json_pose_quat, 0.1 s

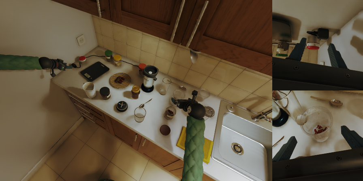R 906 -127 126, 65 41 -64, 54 -84 0, 110. L 714 818 81, 72 13 -69, -6 99 12, 54. Base. Camera 323 -81 832, 53 29 -80, 54 -84 5
{"right": {"position": [0.906, -0.127, 0.126], "rotation": [0.118, -0.870, -0.255, -0.406], "gripper": 0.110}, "left": {"position": [0.714, 0.818, 0.081], "rotation": [0.390, -0.007, 0.918, 0.066], "gripper": 0.054}, "base": [0.000, 0.000, 0.000]}

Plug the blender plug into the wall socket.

{"left": {"position": [0.715, 0.832, 0.074], "rotation": [0.411, -0.053, 0.910, 0.030]}, "base": [0.000, 0.000, -0.001]}
